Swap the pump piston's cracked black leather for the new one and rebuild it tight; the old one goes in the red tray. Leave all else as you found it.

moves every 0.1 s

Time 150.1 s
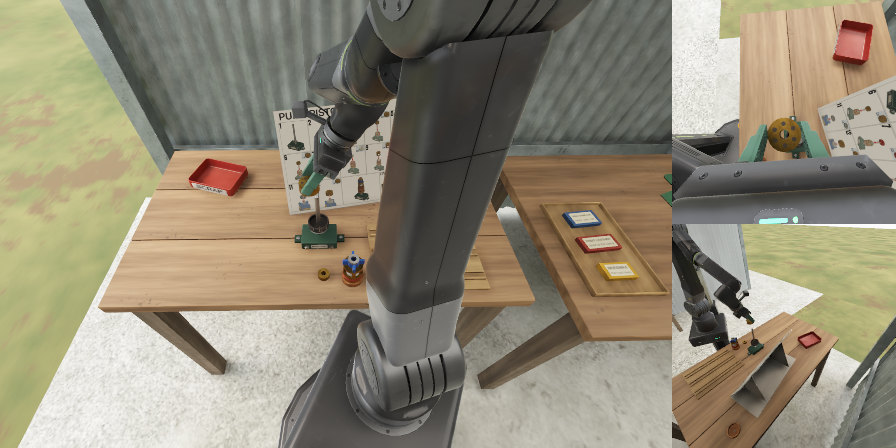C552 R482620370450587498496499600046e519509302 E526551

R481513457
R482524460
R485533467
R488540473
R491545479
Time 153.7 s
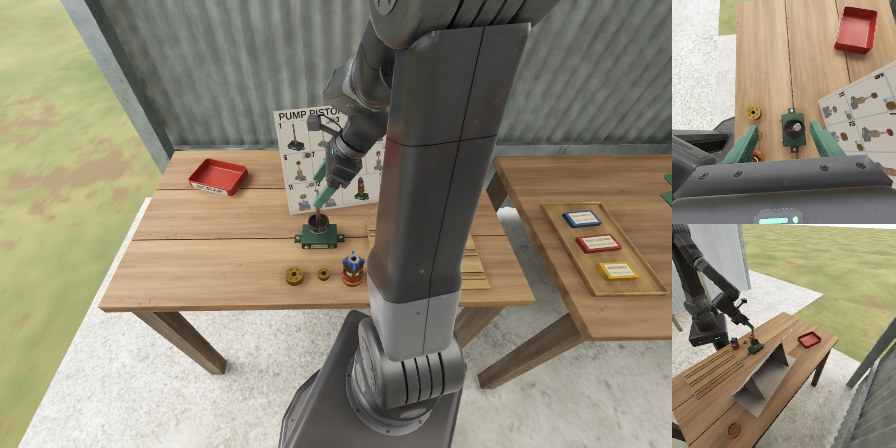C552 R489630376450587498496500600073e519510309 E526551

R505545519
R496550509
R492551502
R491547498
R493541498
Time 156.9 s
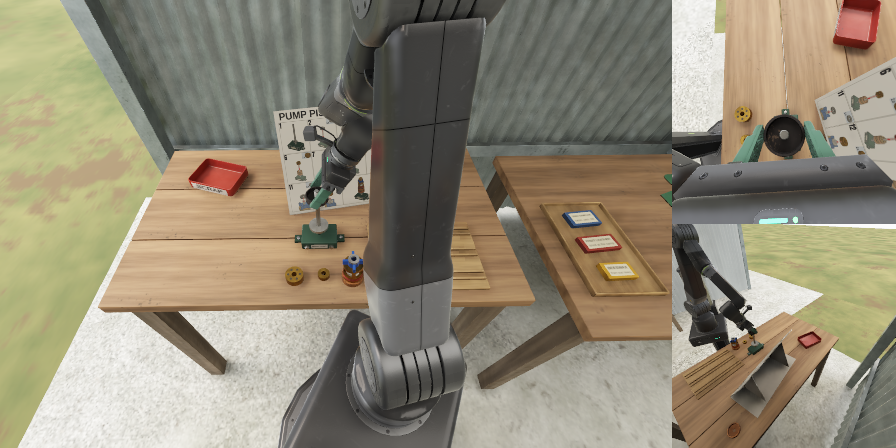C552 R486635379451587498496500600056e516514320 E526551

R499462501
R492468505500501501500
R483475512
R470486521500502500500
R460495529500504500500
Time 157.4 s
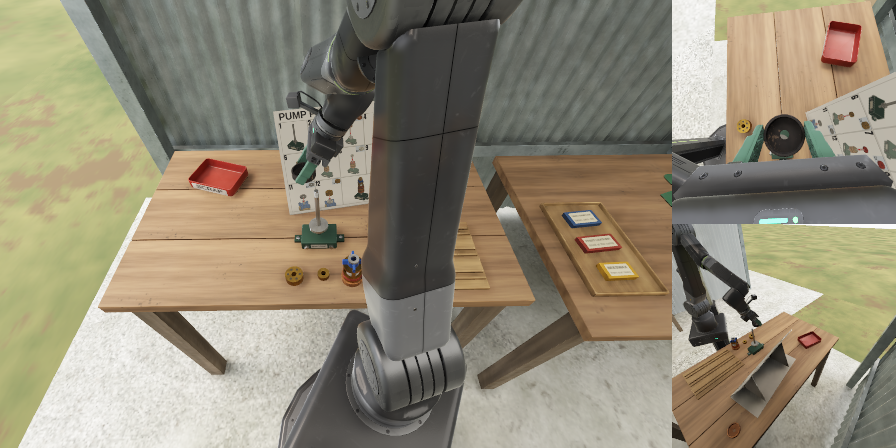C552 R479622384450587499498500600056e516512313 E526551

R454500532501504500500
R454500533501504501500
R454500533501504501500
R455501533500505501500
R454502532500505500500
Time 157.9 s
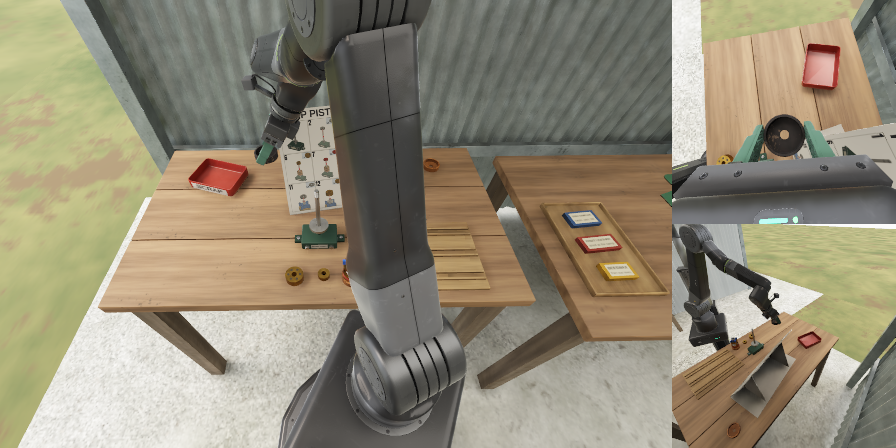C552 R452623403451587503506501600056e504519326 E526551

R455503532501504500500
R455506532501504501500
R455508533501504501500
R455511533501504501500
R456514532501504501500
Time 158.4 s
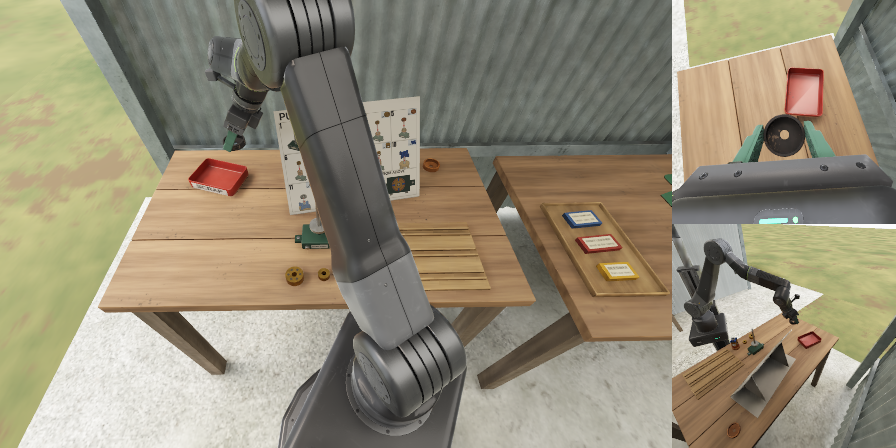C552 R427627421451587506513500599056e490531339 E526551

R458519530501504501500
R460523529501504500500
R462530527500504500500
R466536525500503501500
R472543521501503501500
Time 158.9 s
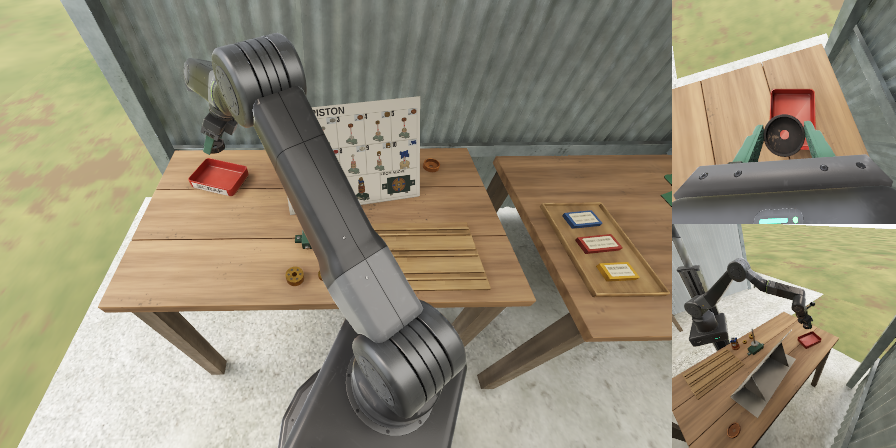C552 R407643435452587509519501598056e475552351 E526551

R479547516
R487549510
R494546505501501501500
R498535501
R500521499
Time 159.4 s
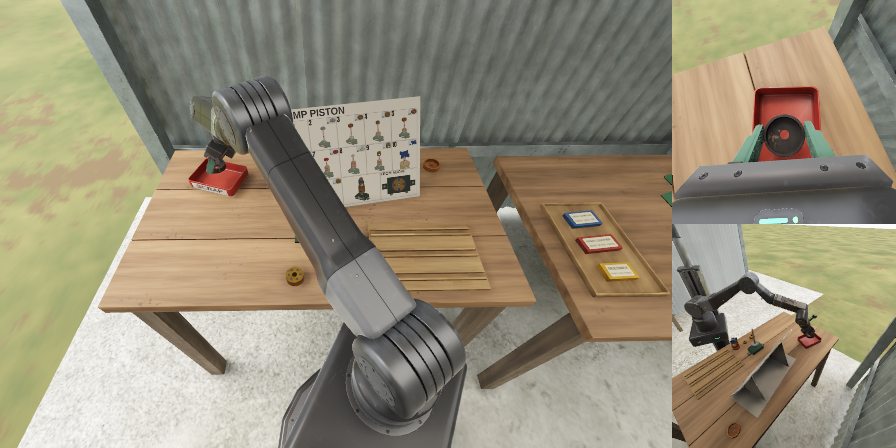C552 R401666439451587511521500598056e467569358 E526551

R501509499
hold
hold
hold
R498504501
R496510503
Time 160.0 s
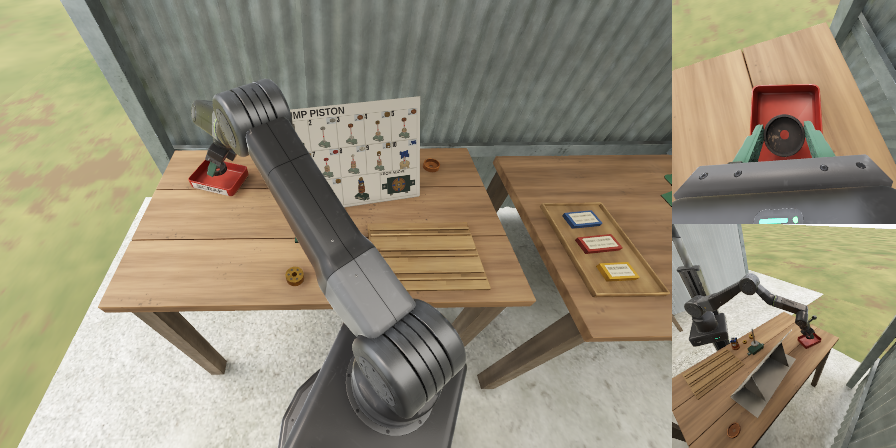C552 R401668439451587511521500598056e467572359 E526551

R497519502
R499525500
R501522499
R501514499500500500511
R501506499
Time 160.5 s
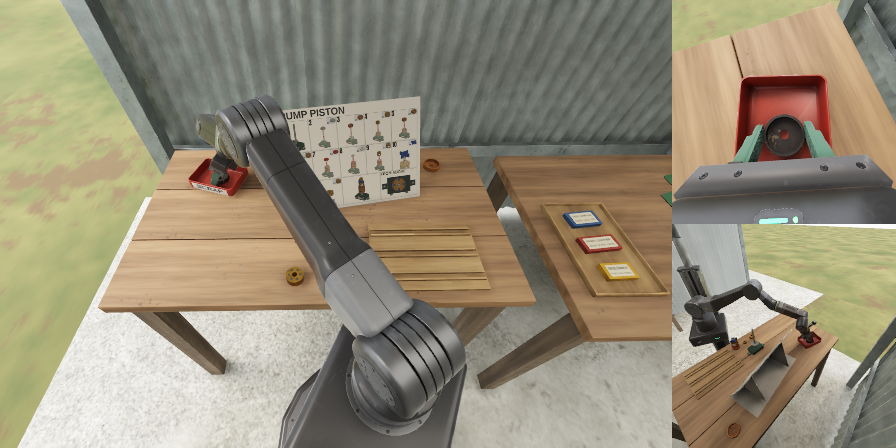C552 R400679440451587511521500598056e465579362 E526551

hold
hold
hold
hold
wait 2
R500494499
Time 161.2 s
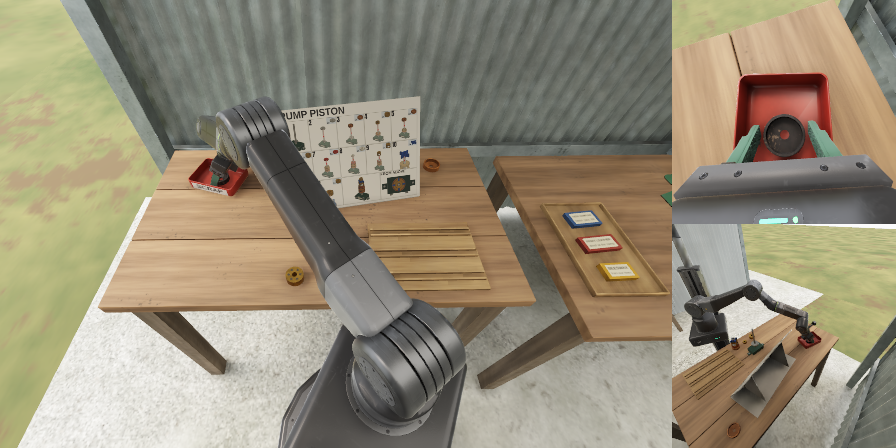C552 R400679440451587511521500598067e465580362 E526551

R500488499
R500479498
R501470497
R505460493500501500500
R510453486500501500508
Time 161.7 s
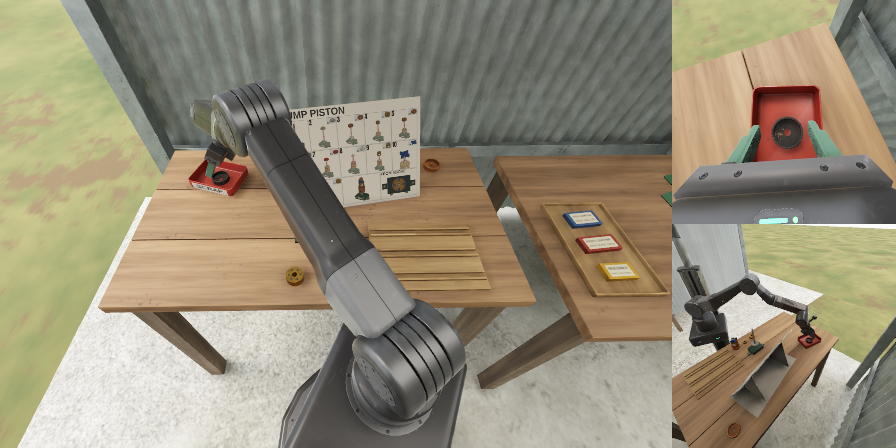C552 R401664438451587511522500598067e467571359 E526551

R516453477500501500500
R520458470500502500500
R522461467500502500500
R523462465500502499500
R525462466500502499500
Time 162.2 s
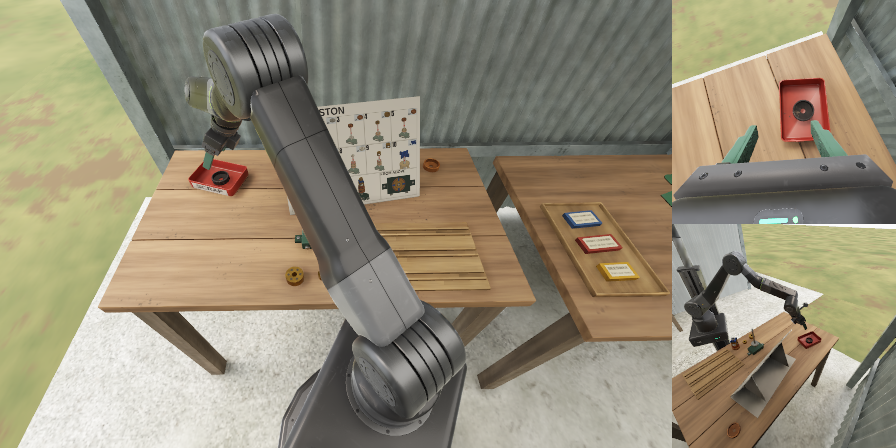C552 R412643423452587513525499597075e476545346 E526551

R526463467500502500500
R530464469500502500500
R534467471499503500500
R539470475499503500500
R543473479500503499500
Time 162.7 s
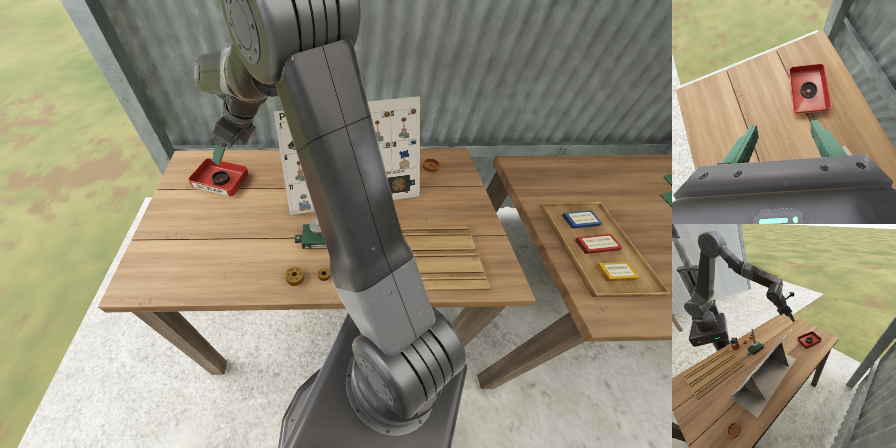C552 R430625408452586516530500595075e490525329 E526551

R548478484500503499500
R552483489499503500500
R555489495499503500500
R555493499
R555497502500502499500
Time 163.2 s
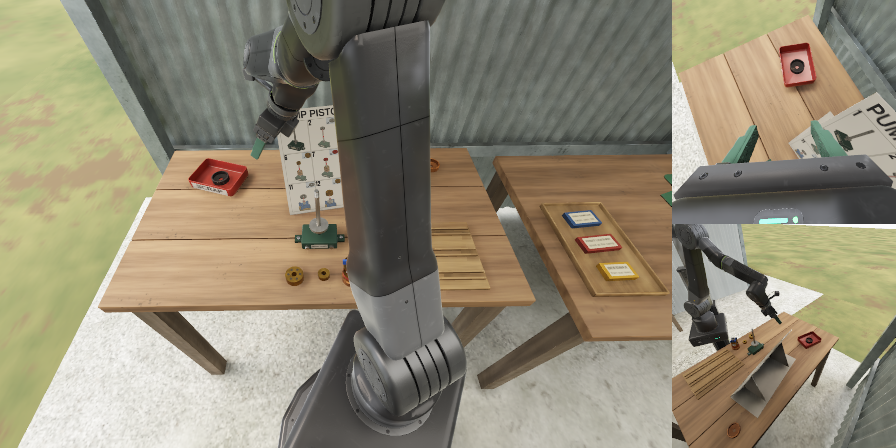C552 R457619405453586518535500594075e505516320 E526551

R556500505500503499500
R556501506500503500500
R556502507500503500500
R555502507500503500500
R555502507500503499500
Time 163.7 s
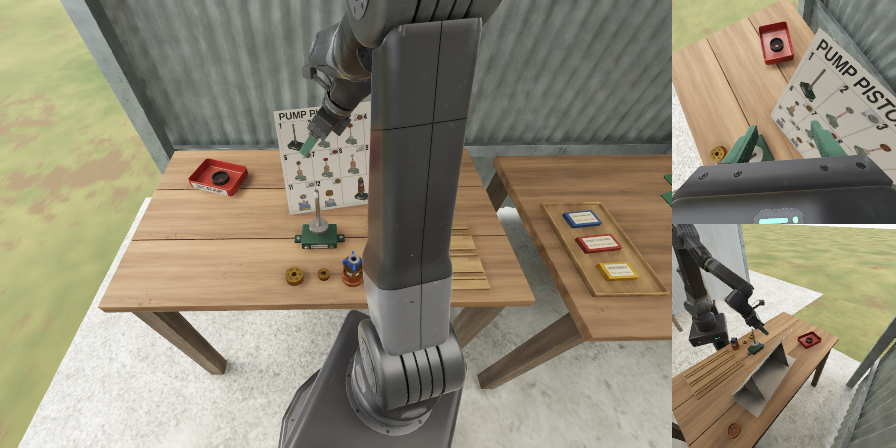C552 R487620409454586520540500592075e516514320 E526551

R555501507500503499500
R555502507
R555502507500502500500
R555502507500503500500
R555502507500503500500
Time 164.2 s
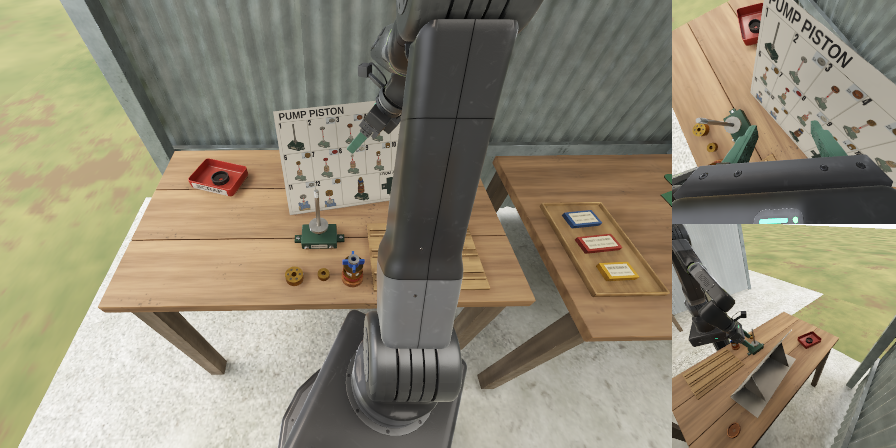C552 R516621413455586522544500590075e526516325 E526551

R555502507500503499500
R555502506500503499500
R555501506500503500500
R555502507500503500500
R554502507500503499500
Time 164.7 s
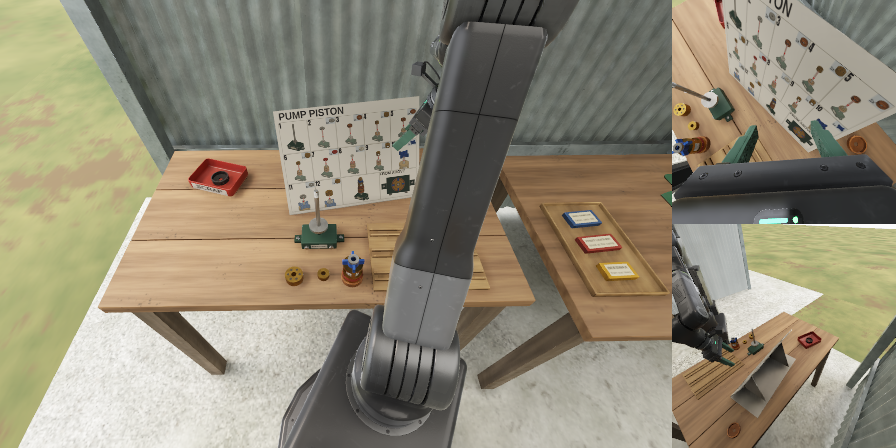C552 R545622418456587524549500587075e537520331 E526551

R554503508500503499500
R553505510500503500500
R551510514500504500500
R548514519500505500500
R543520525501506499500
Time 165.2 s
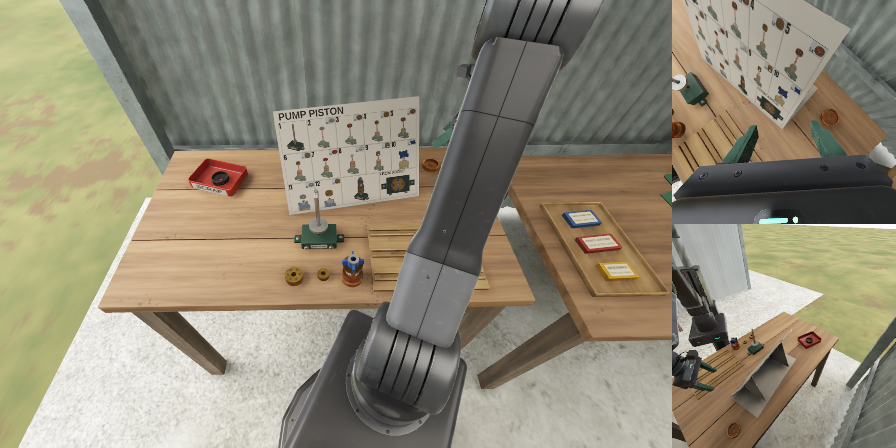C552 R572627426458587527555501584075e551528341 E526551

R537525530501507499500
R527530534500508500500
R518534537500508500500
R510536540501508499500
R503537540501508499500
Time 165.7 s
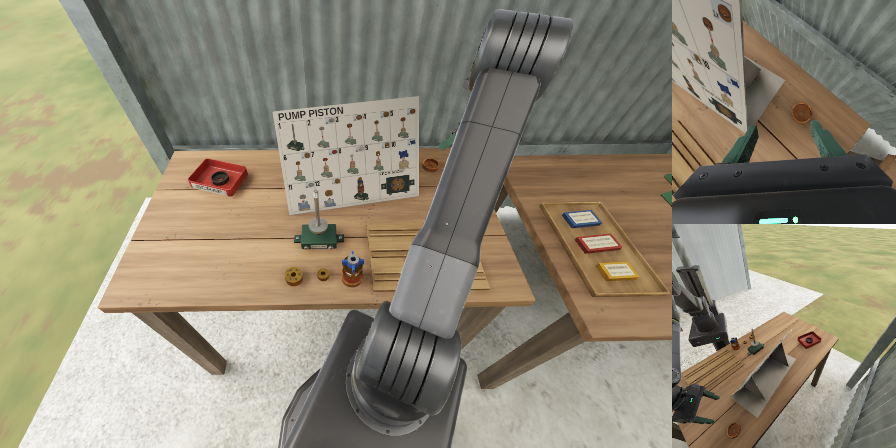C552 R584645446462587533566500575075e560546356 E526551

R497538539501508500500
R494539537501508500500
R495540531501506499500
R495538523500504499500
R496530512500503500500
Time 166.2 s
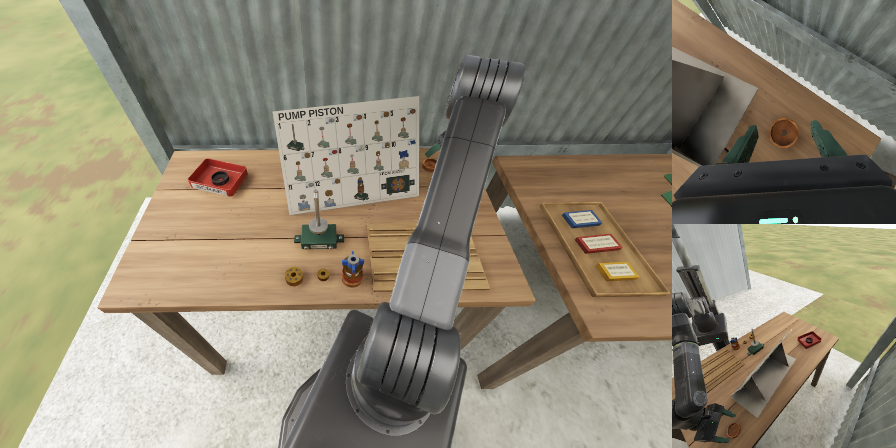C552 R582666461466587536573500568075e560566370 E526551

R498519505
R499508501
hold
hold
hold
hold
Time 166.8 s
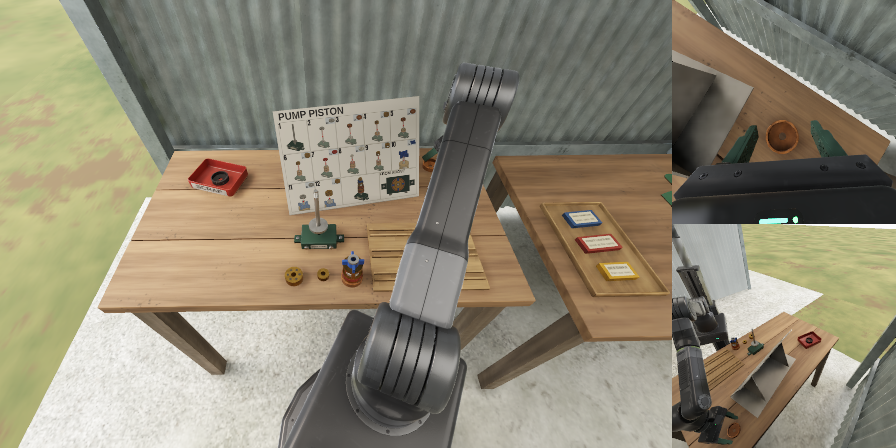C552 R582670462467587537574500567075e560569372 E526551

R499503497
R498509495501500500500
R498517495
R499521495
R499519497
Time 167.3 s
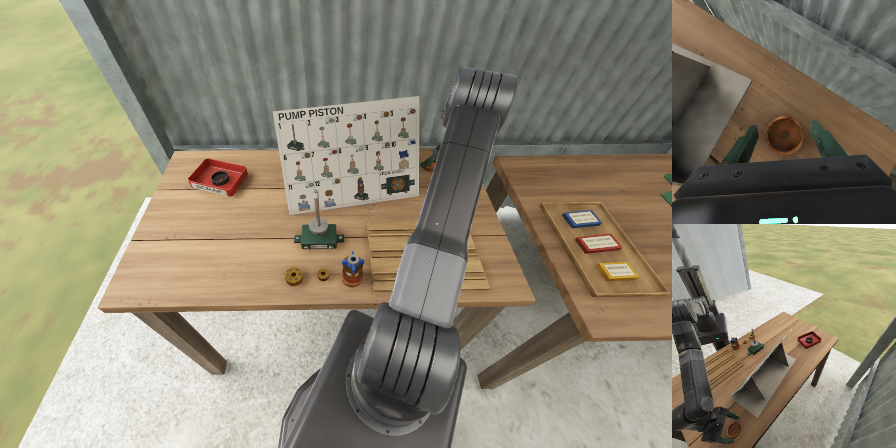C552 R581677461466587537574500567075e561572373 E526551

R499512498
R500505499
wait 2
R499499499500500500460
R499499499500500500460
R500499499500500500460
hold
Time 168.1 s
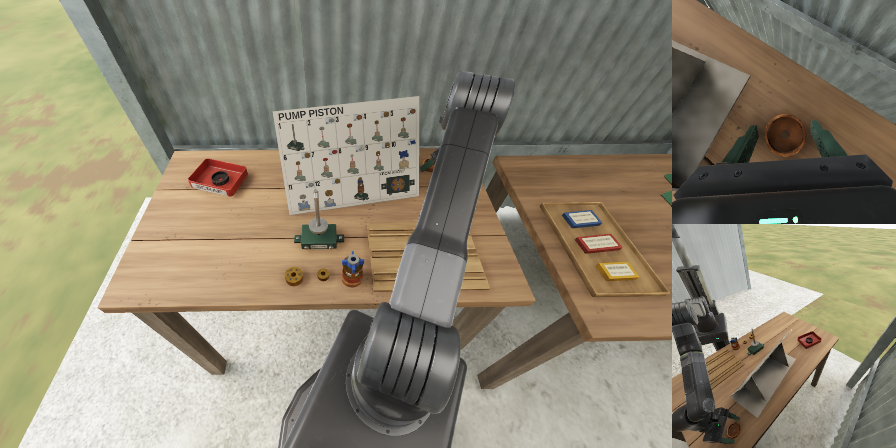C552 R581680460466587537574500567075e561573373 E526551

hold
hold
R499499500500500500460
R499499500500500500490
R500499499500500500490
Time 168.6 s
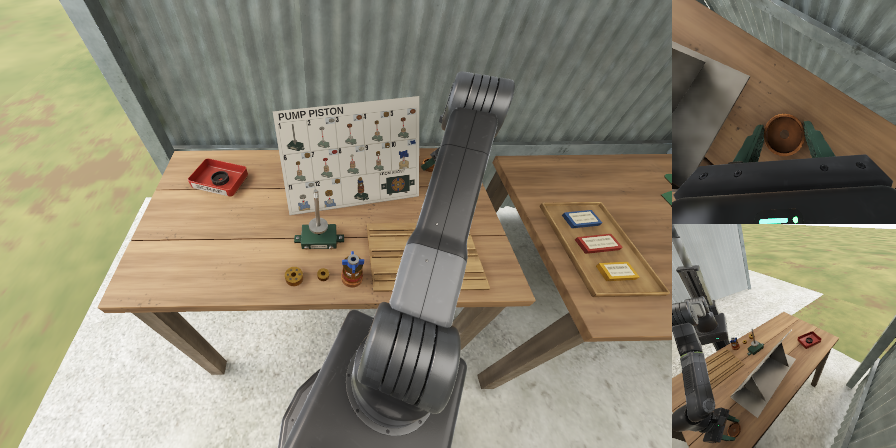C552 R581680461466587537574500567055e561574374 E526551

R500499498500500500490
hold
hold
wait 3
R500492500
R500484499
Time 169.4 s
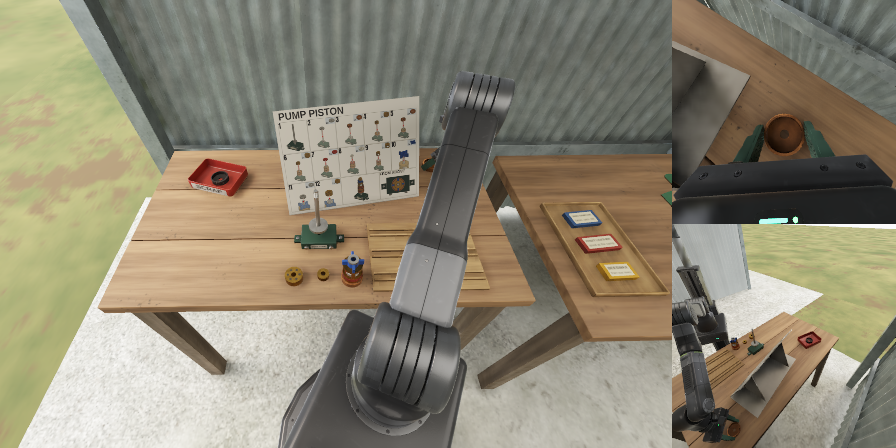C552 R581679461466587537574500567055e561573373 E526551

R499470498
R499458495
R498451487500498500500
R497452477500496500500
R496456467500495500500
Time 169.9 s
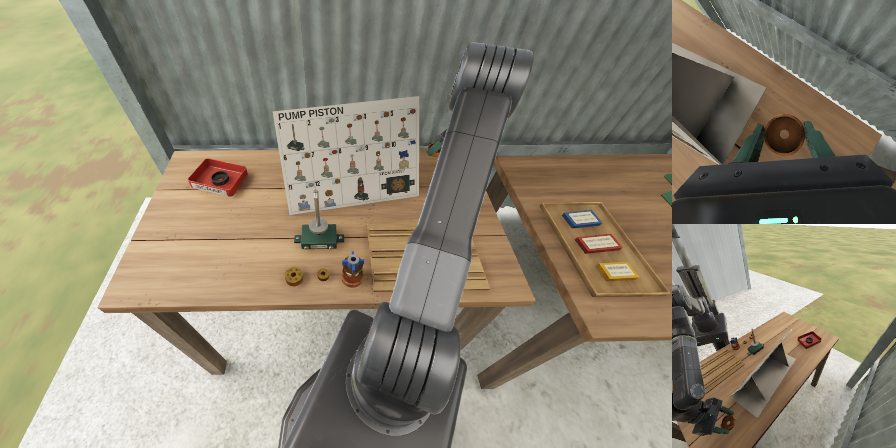C552 R580658456466586537572499569055e559558366 E526551

R495461460500494500500
R494464456500493500500
R492466455499493500500
R490467455499493500500
R486468455499492500500
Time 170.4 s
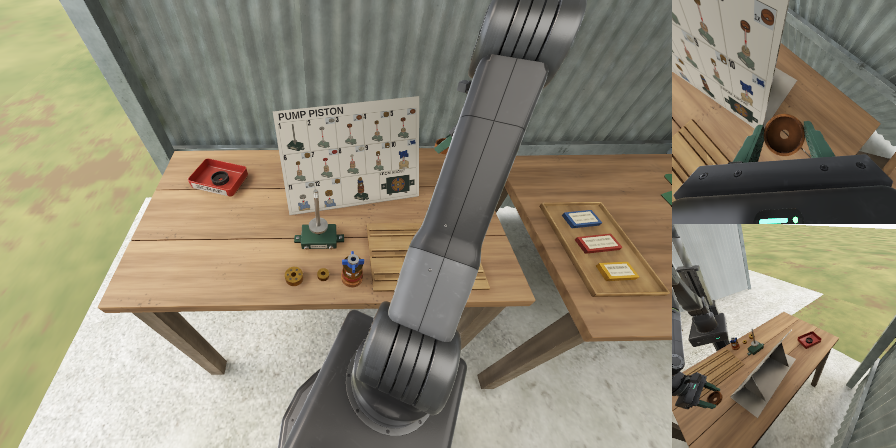C552 R577639433462587533564499577055e556536349 E526551

R481470455499491500500
R475472456499491501500
R469476459500490501500
R463479462500489500500
R458484465499489500500
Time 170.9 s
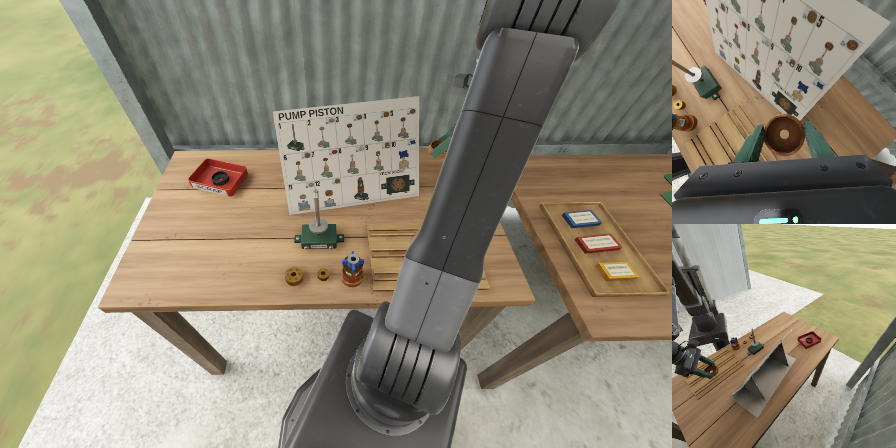C552 R563625411457587526550499587055e547521331 E526551

R454488468499489500500
R450492472500489500500
R448495476500488501500
R447498479500489501500
R447500480500489500500
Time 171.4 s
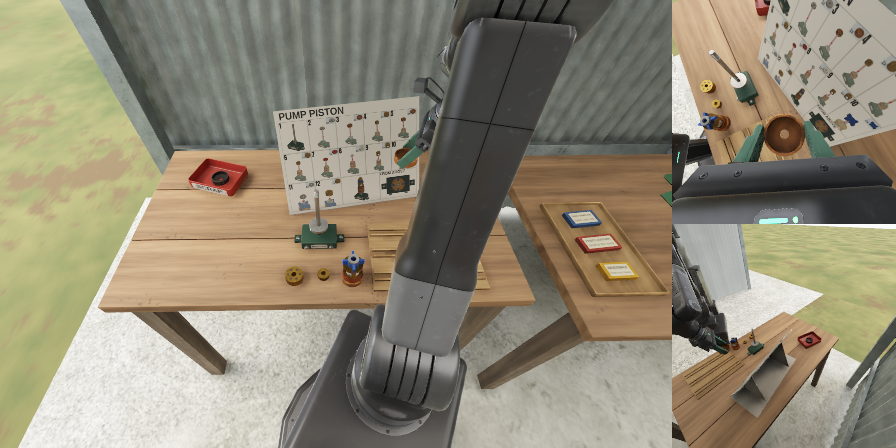C552 R541621398453587517533499594055e535514319 E526551

R446500481500489500500
R446500481500489501500
R447501481499490501500
R448501481500490500500
R448501482500490500500
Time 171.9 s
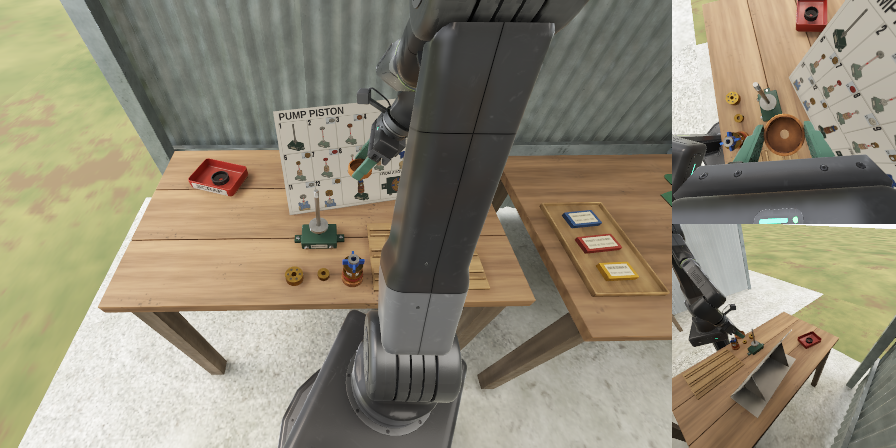C552 R509622387451587507513499599055e525511312 E526551

R449501482500490501500
R453504483500490501500
R460508486500492501500
R474511491500495500500
R487511495500497500500
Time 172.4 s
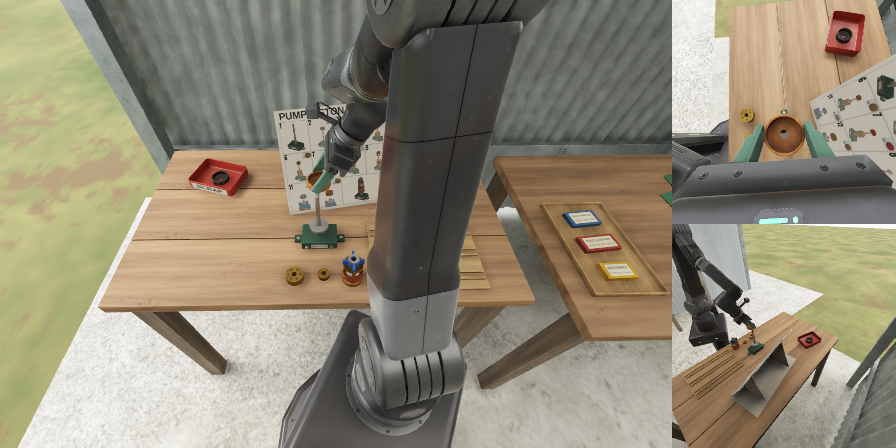C552 R488625380450587499498499600055e519511311 E526551

R496507497
hold
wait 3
R501499500
hold
R501500500
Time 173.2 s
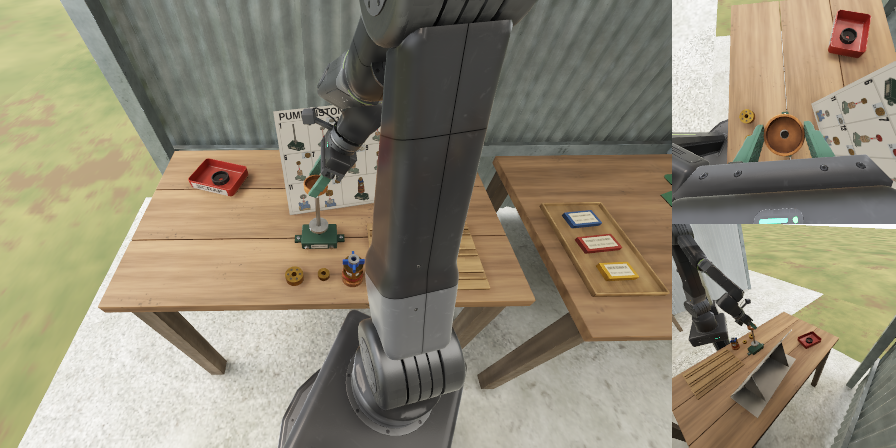C552 R486628379450587498496499600055e518512313 E526551

hold
hold
hold
R501504499
R501509498
R501515499
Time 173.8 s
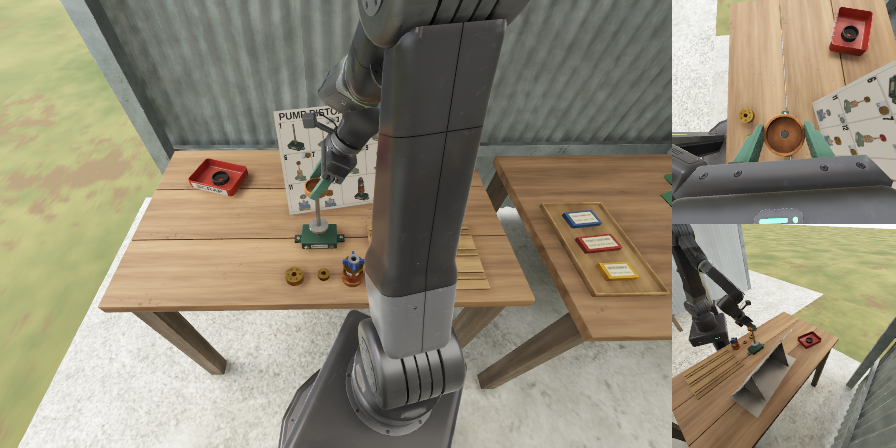C552 R486630379450587498496500600055e518512314 E526551

R501521499
R500532499
R500540499
R501544500
R501543500
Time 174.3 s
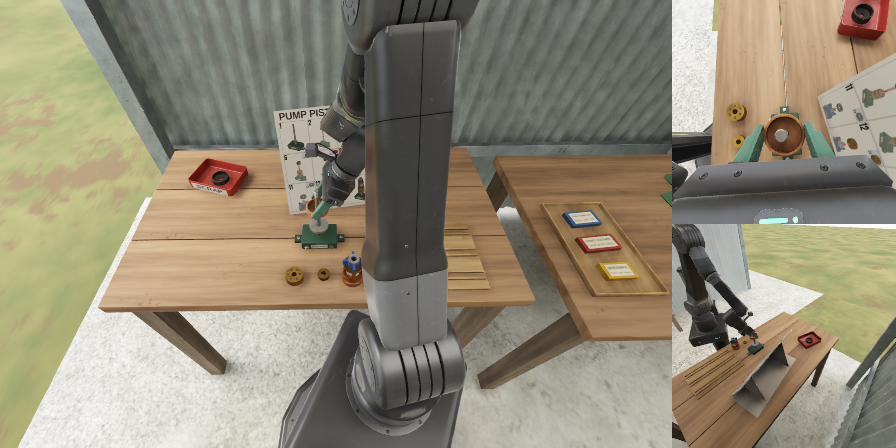C552 R486650379450587498496500600055e515518328 E526551

R501539499
R501532499
R501521499
R501511499500500500514
hold
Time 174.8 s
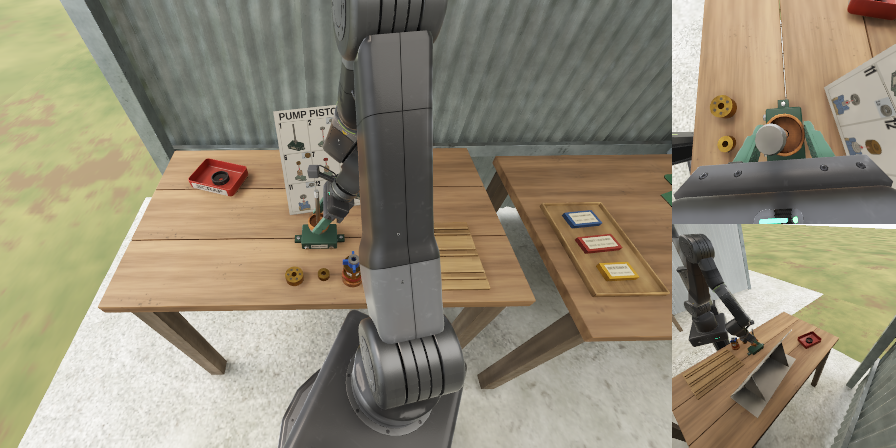C552 R486663379450587498496500600055e513526341 E526551

hold
hold
hold
hold
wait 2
R500493499
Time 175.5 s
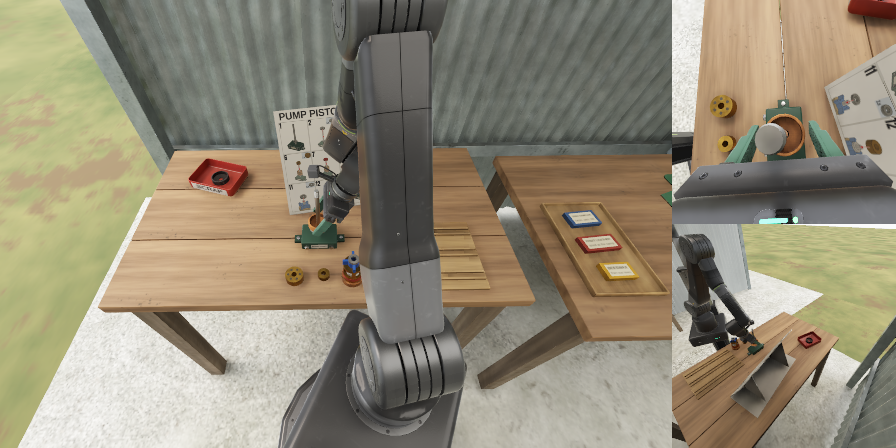C552 R486662379450587498496500600069e513526341 E526551

R500483499
R501468498
R501456498
R501448499
R500445499
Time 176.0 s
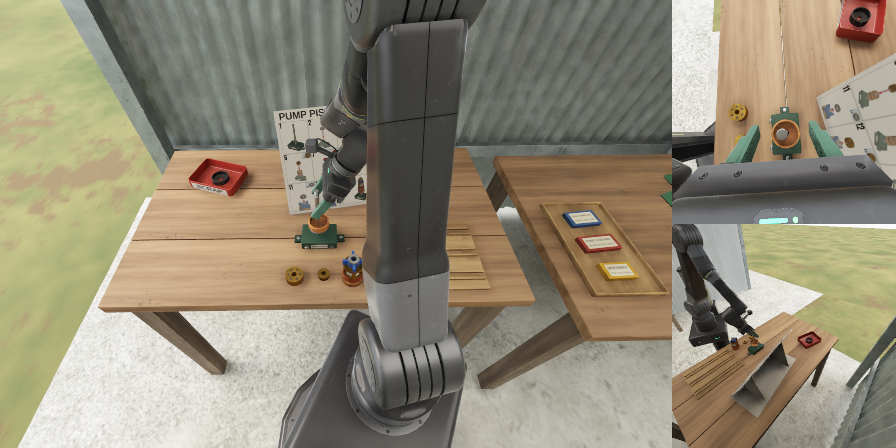C552 R486642379450587498496500600069e515517326 E526551

R499445498
R498449494500500501496
R493463483
R486478470
R480493458
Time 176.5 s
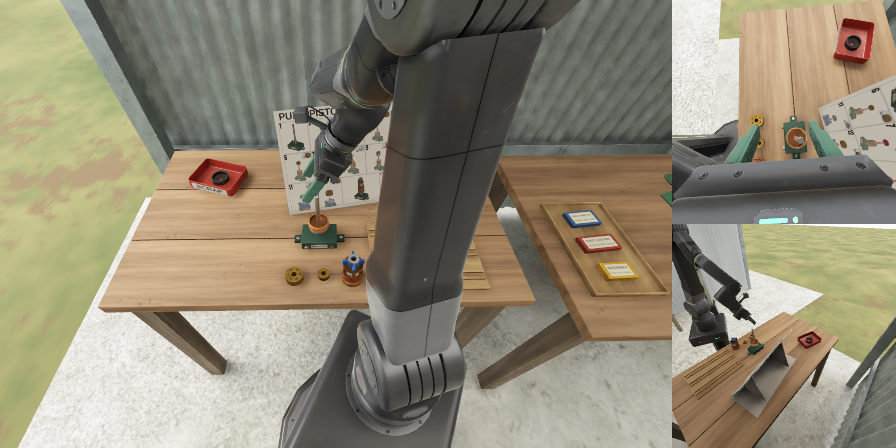C552 R482622370450586499496499600065e519509304 E526551

R478503452
R478516453
R480528458
R485540468
R491548478
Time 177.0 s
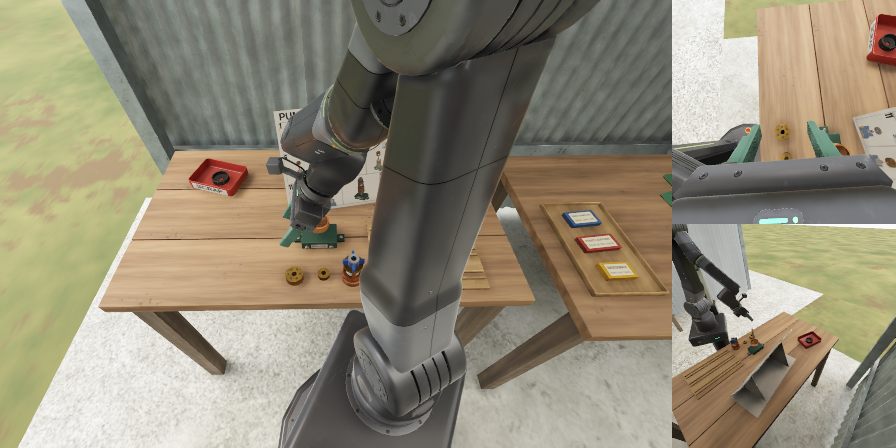C552 R472636349450586499496499600065e517508297 E526551

R496554489
R499556496
R501554499
R501548500
R501535500
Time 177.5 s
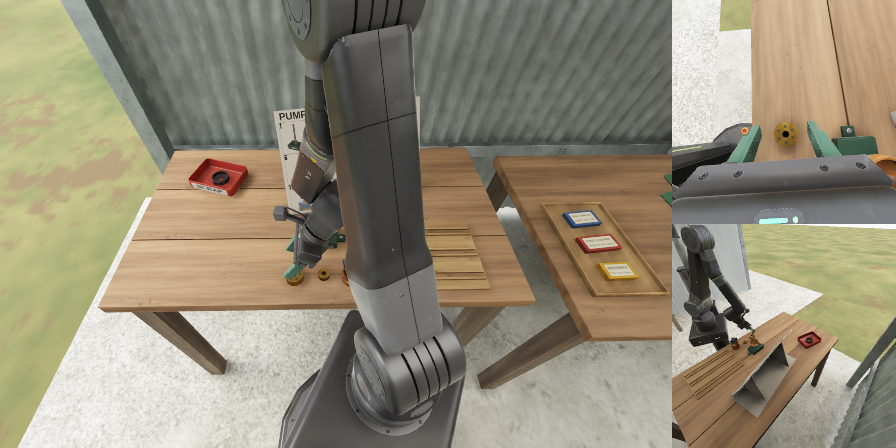C552 R471664347450586498496500600065e503519326 E526551

R501521499
R501509498500500500500
hold
hold
R501499500
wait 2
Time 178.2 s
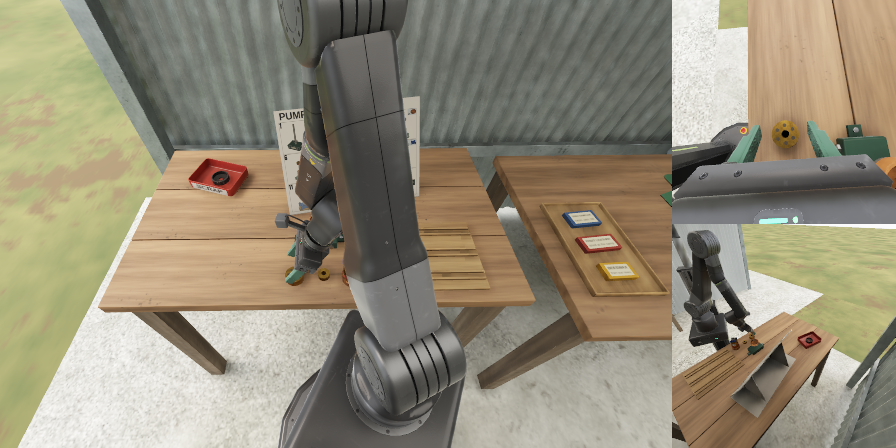C552 R471668347450586498496500600065e501524334 E526551

hold
R501504499
R501509499
R501516500
R501519500500500499500
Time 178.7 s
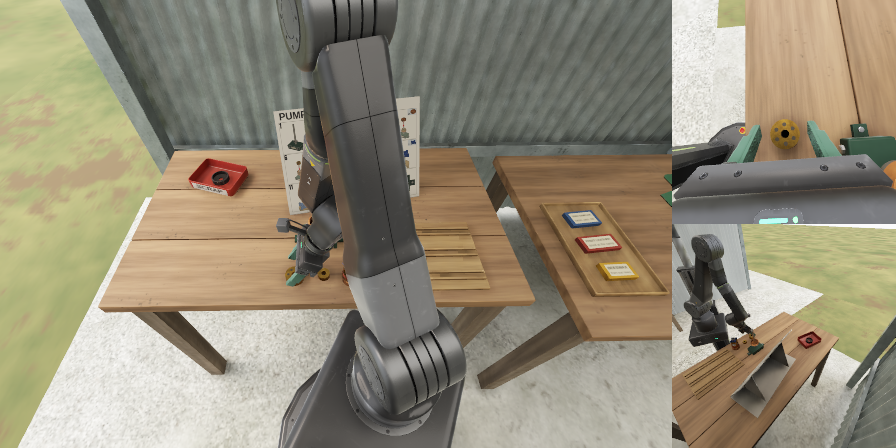C552 R471673347450587498496500600065e500527338 E526551

R501517500
R500511499
hold
hold
hold
R501500500500500500460
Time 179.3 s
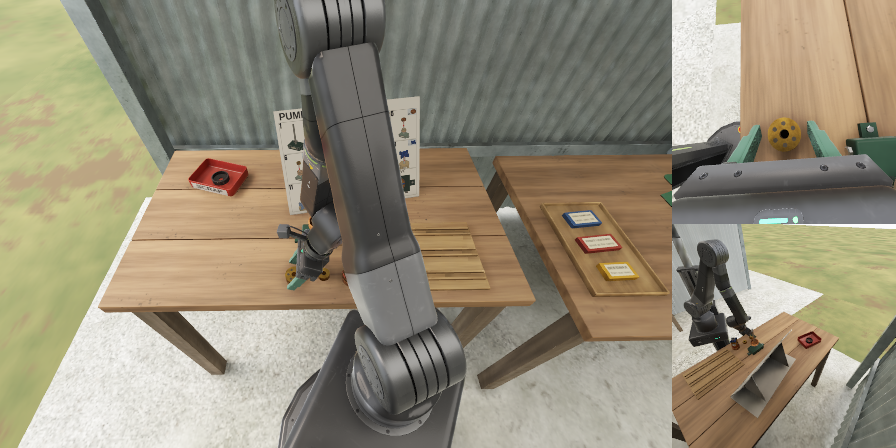C552 R471677347451587498496500600065e498531344 E526551

R501500500500500500460
R501500499500500501460
R500499499500500501460
R500499499500500500490
R500499499500500500490
